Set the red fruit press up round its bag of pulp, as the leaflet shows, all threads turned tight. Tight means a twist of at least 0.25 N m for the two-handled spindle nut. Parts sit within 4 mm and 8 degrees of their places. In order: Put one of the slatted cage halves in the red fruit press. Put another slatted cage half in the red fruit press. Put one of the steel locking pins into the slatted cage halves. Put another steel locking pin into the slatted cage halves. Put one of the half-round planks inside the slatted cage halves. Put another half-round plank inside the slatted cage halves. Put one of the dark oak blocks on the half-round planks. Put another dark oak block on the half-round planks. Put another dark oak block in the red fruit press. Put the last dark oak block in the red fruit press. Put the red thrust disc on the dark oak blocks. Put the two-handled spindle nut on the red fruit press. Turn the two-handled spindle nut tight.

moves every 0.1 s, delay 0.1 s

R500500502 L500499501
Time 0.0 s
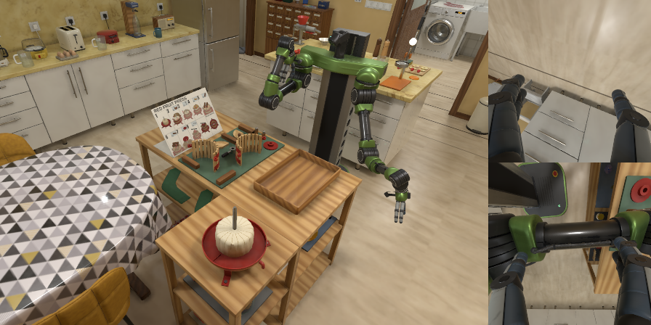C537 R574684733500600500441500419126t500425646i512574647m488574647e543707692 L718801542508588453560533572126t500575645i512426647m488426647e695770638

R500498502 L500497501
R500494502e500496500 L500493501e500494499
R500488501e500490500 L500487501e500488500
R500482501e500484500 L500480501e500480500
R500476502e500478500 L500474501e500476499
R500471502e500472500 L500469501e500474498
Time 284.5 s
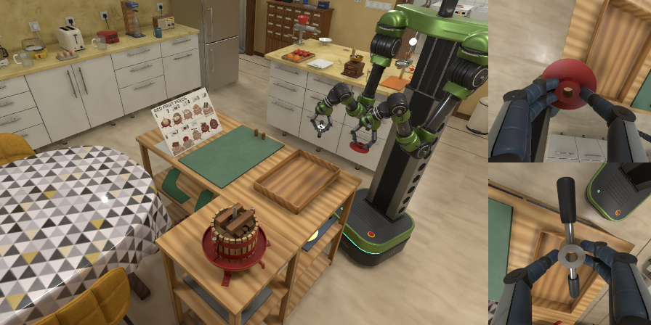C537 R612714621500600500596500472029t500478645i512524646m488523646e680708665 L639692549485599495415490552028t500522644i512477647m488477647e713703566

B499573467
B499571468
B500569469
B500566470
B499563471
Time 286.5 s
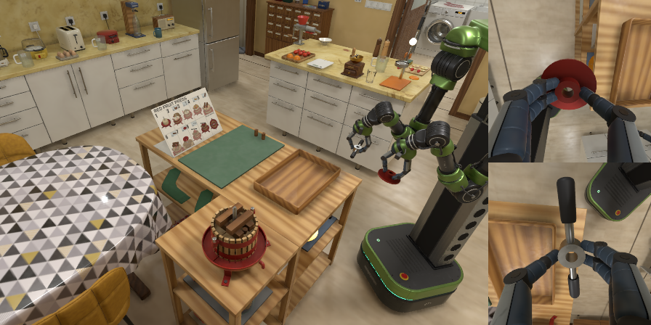C537 R646715576500600500585500447029t500478645i512524646m488523646e726708596 L653692499485599499433490573028t500522644i512477647m488477647e730703491

hold
hold
B502502498
B506509493
B513518485
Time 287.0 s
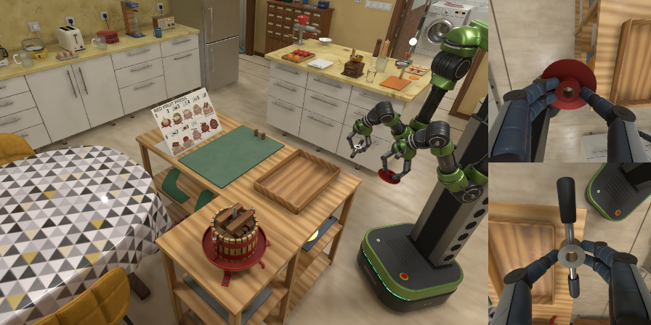C537 R646714576500600499584500446029t500478645i512524646m488523646e725708595 L652691499484599499433490574028t500522644i512477647m488477647e728703490

B521528476
B528536469
B534543463
B538548459
B540551456
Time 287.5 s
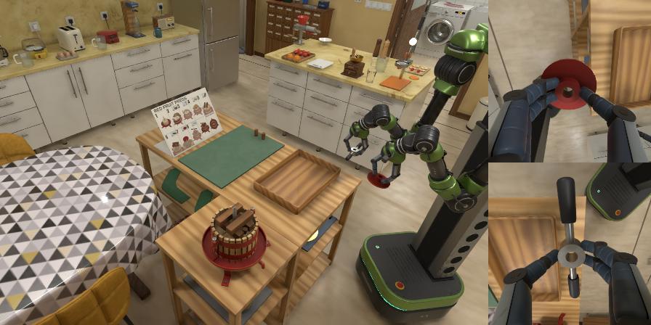C537 R638715567500600500577500437029t500478645i512524646m488523646e719708577 L635692490484599501442490581028t500522644i512477647m488477647e710703473

Lt500476490i500524491m500525490 B541552455
B540551455
B538549457
B535545461
B531539467
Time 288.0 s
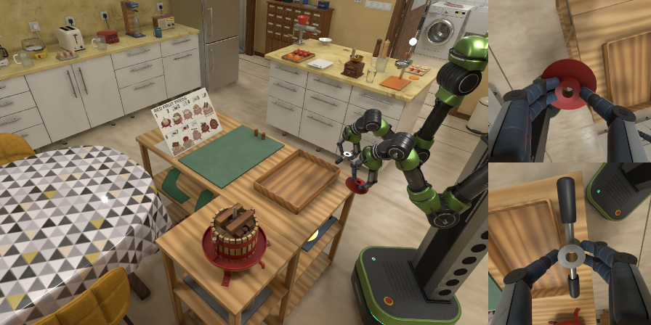C537 R627715558500600500566500425029t500478645i512524646m488523646e709708555 L611692482485599504456490589028t500522645i512477647m488477647e683703454

B524532473
B517523480
B510514488
B505506496
B505507499
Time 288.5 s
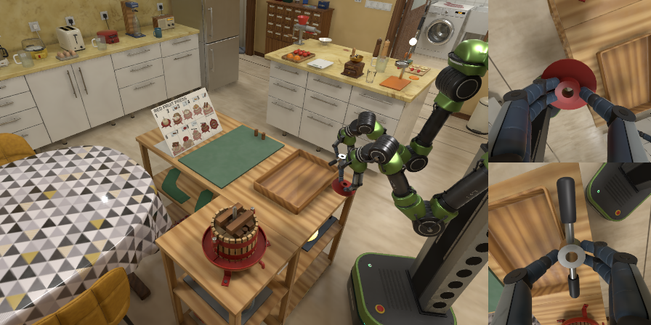C537 R621714555500600500561500421029t500478645i512524646m488523646e703708547 L601692480485599505462490592028t500522645i512477647m488477647e671704447

B510514498
B518524495
B525532494
B530539493
B534545492
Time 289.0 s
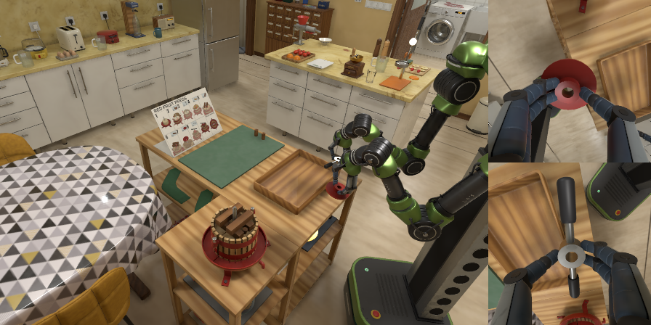C537 R613714547500600500560500420029t500478645i512524646m488523646e696708539 L591691473485599505463490592028t500522645i512477647m488477647e662703440

B538550491
B540552490
B541553490
B541554490
B540553490
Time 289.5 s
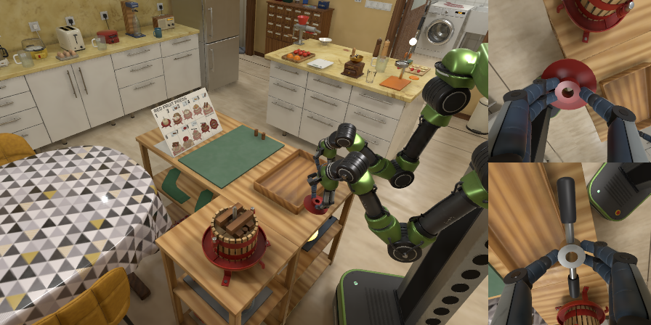C537 R588715525500600500557500418029t500478645i512524646m488523646e669708512 L564692451485599505467490594028t500522645i512477647m488477647e632703414

B538550491
B534545492
B530539493
B524532494
B518524495
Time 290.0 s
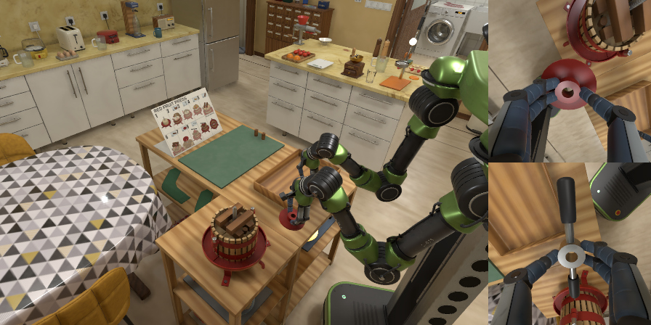C537 R569715508500600500555500416029t500478645i512524646m488523646e650708494 L542692435486599506469490595028t500522645i512477647m488477647e609704397

B512516497
hold
hold
hold
hold
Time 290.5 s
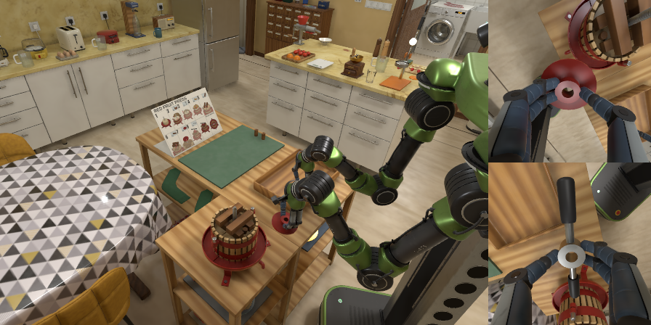C537 R566714506500600500554500416029t500478645i512524646m488523646e646708491 L539691434486599506470490595028t500522645i512477647m488477647e605704394

hold
hold
hold
hold
hold
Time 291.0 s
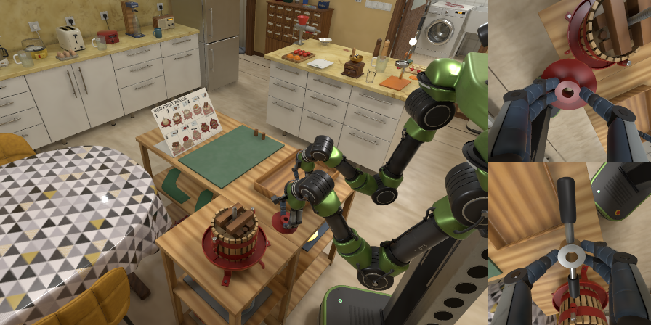C537 R565715506500600500554500416029t500478645i512524646m488523646e646708491 L538692433486599506470490595028t500522645i512477647m488477647e605703394

L494494504499500499500
L484490508499500498500
L473486514499500497500
L466485518498500497500
L458485522498500496500
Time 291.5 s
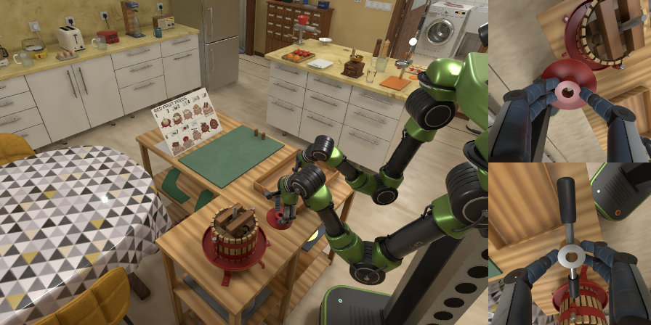C537 R566715506500600500554500416029t500478645i512524646m488523646e646708491 L530688438489599504470493595028t500522645i512477647m488477647e596699398

L453487524498500496500
L451492525498500496500
L450498526498500496500
L453504524498500496500
L457508522498500497500
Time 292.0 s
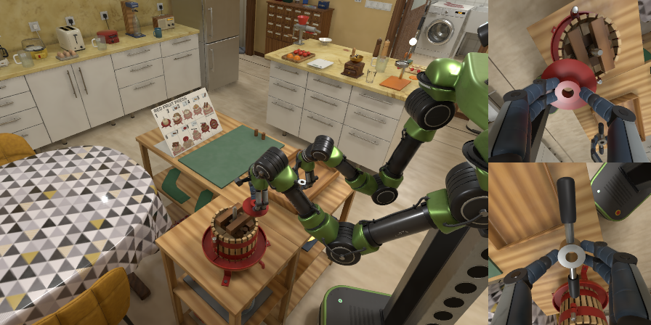C537 R566715506500600500554500416029t500478645i512524646m488523646e646708491 L509687449497600500469499595028t500522645i512477647m488477647e578686407

L464510518498500498500
Rt500523492m500479492 L471509515499500498500
L480507511
L487504507500500500500
hold
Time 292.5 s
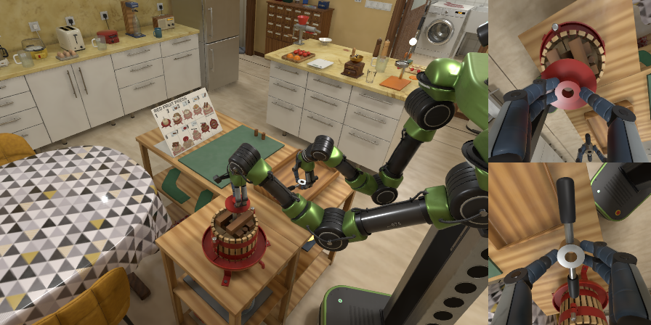C537 R566715506500600500554500416029t500477645i512524646m488522646e646708491 L496691455501600498469502595028t500522645i512477647m488477647e571677410

L498499501
L501499500500500500500
hold
L502498499
hold
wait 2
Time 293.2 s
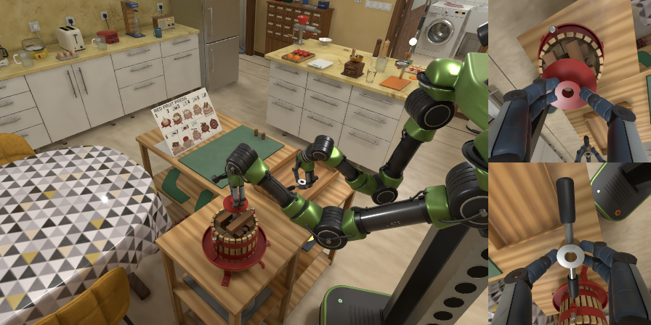C537 R566715506500600500554500416029t500477646i512523646m488522646e646708491 L495692456501600498469502595028t500522645i512477647m488477647e571677411

L500501500
L499505500
L499509500
L500510500
L501511500500500501500
L501511500
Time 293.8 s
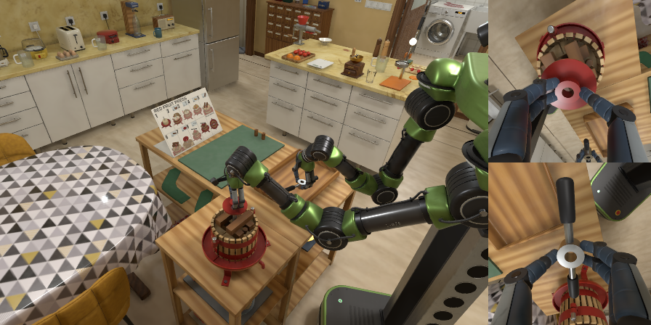C537 R566715506500600500554500416029t500477646i512523646m488522646e646708491 L495695456501600498469502595028t500522645i512477647m488477647e571678410

L501514499
L501516499
Rt500525490 L501519499
L502518499
L501514499
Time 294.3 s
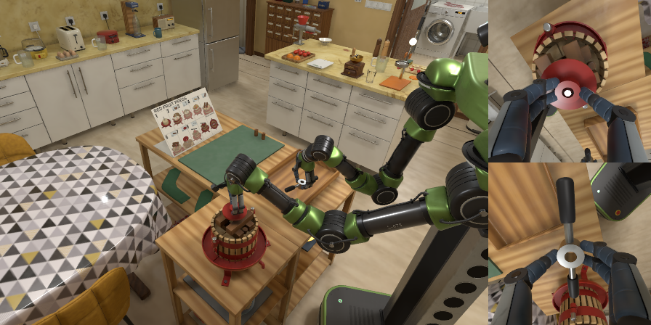C537 R566715506500600500554500416029t500477645i512523646m488522646e646708491 L494703456500600498469502595028t500522645i512477647m488477647e574681409

L502509499
hold
L502500500
L501498500
hold
hold
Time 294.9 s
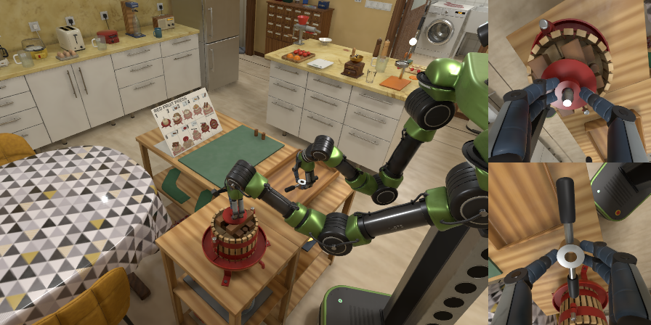C537 R566715506500600500554500416029t500477645i512523646m488522646e646708491 L495707456500600498469502595028t500522645i512477647m488477647e575682409

L501499499t500488496i500513496m500513496
Lt500499500i500501500m500501500
Lt500501500i500499500m500499500
Lt500502500i500497500m500497500
Lt500503500i500496500m500496500
Lt500506500i500494500m500493500
Lt500508500m500495500
Lt500508500
Lt500506500
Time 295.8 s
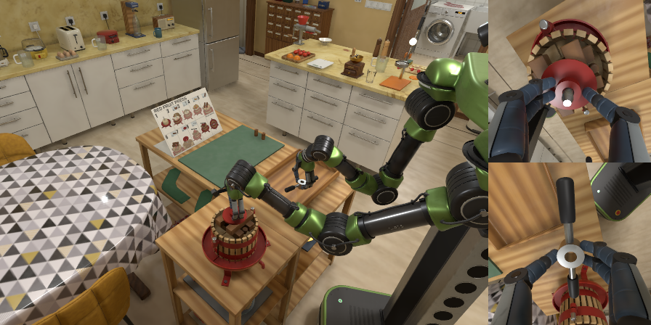C537 R566715506500600500554500416029t500477645i512523646m488522646e646708491 L495707456500600498469502595044t500531645i512470647m488469647e575682409

hold
R499493498500499500500
R496483496500498500500 Lt500501501
R492470493500496503500 L501496500t500500501
R489459490501494506500 L501490500
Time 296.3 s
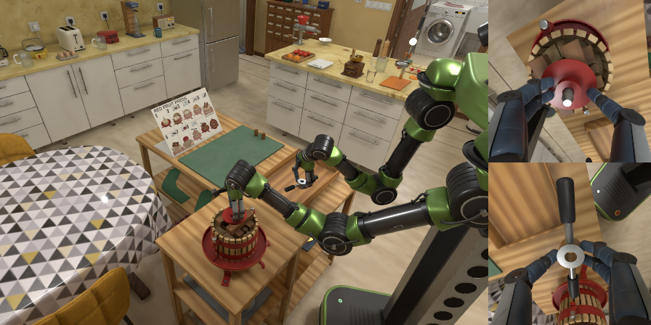C537 R565711505500600500556500417029t500477645i512523646m488522646e642708491 L495707456500600498469502595049t500535645i512469647m488469647e575682409

R484452486501492509500 L501484500t500498500
R478450482501490510500 L501481499
R470454476501488508500 L502477499t500498500
R461463470501487504500 L501472499
R455474466500486499500 L499468492t500499500
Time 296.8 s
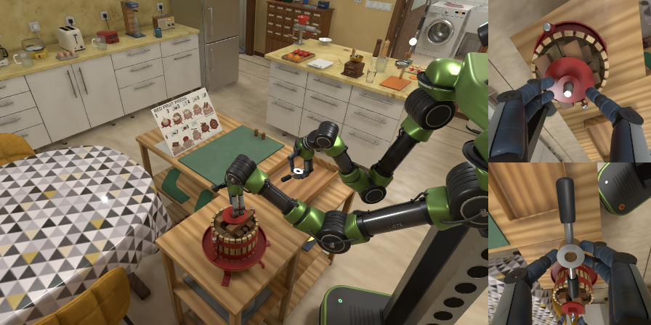C537 R555692498488599500566509426029t500477645i512523646m488522646e626703488 L495700456500600498469502595047t500533646i512469647m488469647e572679410

R450485463500486494500 L497470479
R449493462500486491500 L494476463
R448497461500486490500 L491486451
R448498461500486491500 L489494443
R448498461500486495500 L489499440
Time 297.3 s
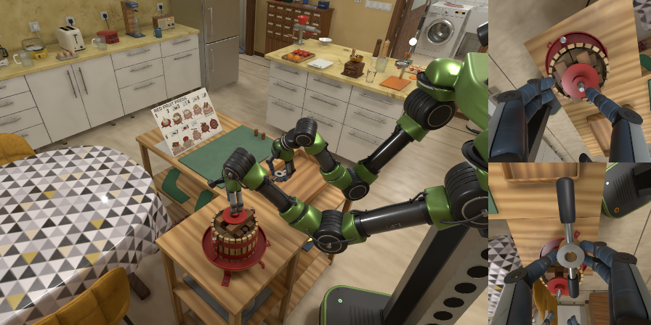C537 R532687482499600499581500442029t500477645i512523646m488522646e605691481 L492690443500600498469502595046t500533646i512469647m488469647e568677403

R449499462500486498500 L489499439
R449500462499486500500 L489499440
R450502463499485501500 L489498441
R452505464499485501500 L490499445
R458508468499485501500 L491499451
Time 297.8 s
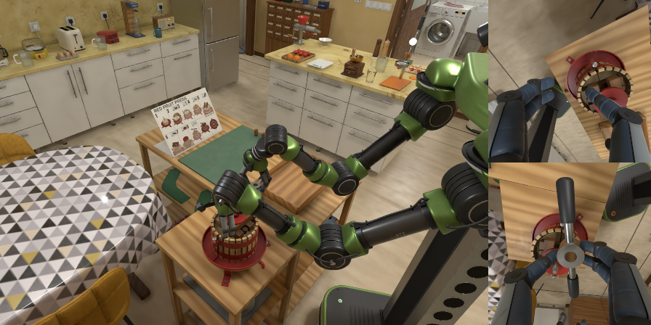C537 R509688465503600500592497461029t500477645i512523646m488522645e592678474 L486690416500600498469502595046t500533646i512469647m488469647e565677390

R465510474498487501500 L493499459
R474510481498489501500 L496499469
R483508488499492501500 L498498479
R491505494499495501500 L499498488
R497502498 L500498495
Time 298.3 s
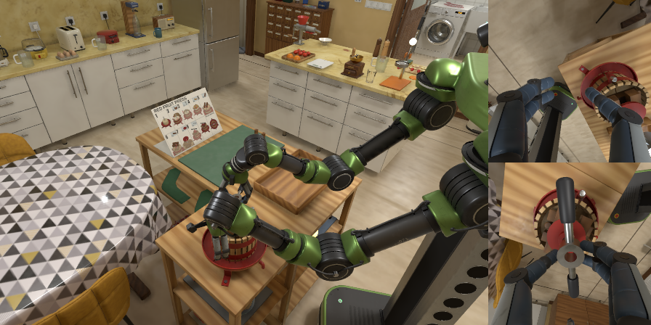C537 R495692454504600499597496478029t500477645i512523646m488522645e587671471 L483690400500600498469502595046t500533646i512469647m488469647e564676384

R499500500
hold
hold
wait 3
R502498501
hold
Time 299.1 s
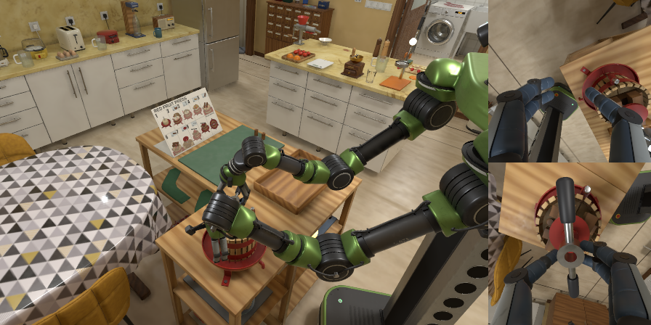C537 R494693454503600498598497479029t500477645i512523646m488522645e587671471 L482690399500600498469502595046t500533646i512469647m488469647e564676383

R503498502 L503498502
hold
hold
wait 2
R502500503501499502500
R503503504502499503500
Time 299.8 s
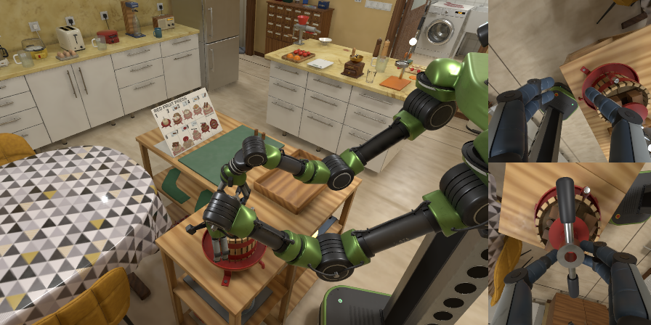C537 R494693454503600499598497479029t500477645i512523646m488522645e587672472 L483690400500600498469502595046t500533646i512469647m488469647e564676384

R504506504502499503500t500525489m500481493
R503508502
R502508501
R501508501
R502507501
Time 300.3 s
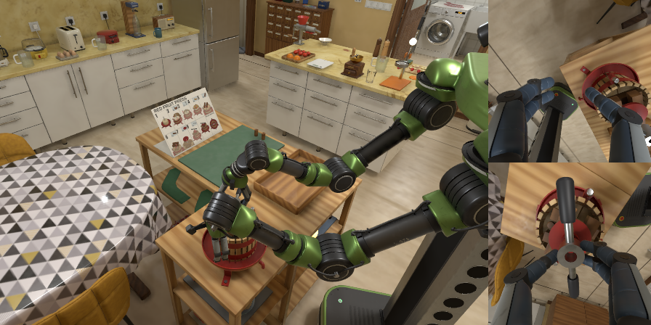C537 R495697455500600501598500480028t500478645i512524646m488522646e589675472 L483690400500600498469502595046t500533646i512469647m488469647e564676384

R502505501
R502502501
R502501502500503500500t500527488i500479493m500482494
R502499503500515500500
R502500503500529500500
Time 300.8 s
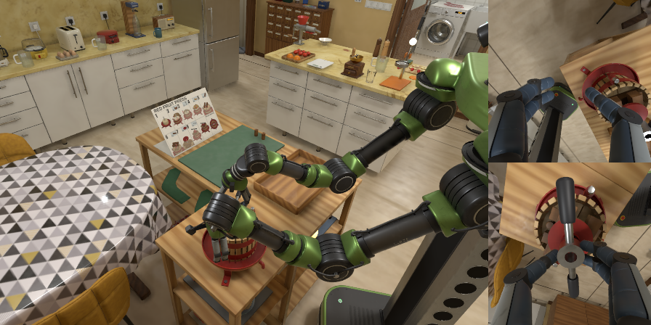C537 R494698455500600500597500475029t500477645i512523646m488522646e590675472 L483690400500600498469502595046t500533646i512469647m488469647e564676383

R503500503500539500500
R503500503501542500500
R503500503501543500500
R503500503501543500500
R504500503500543500500
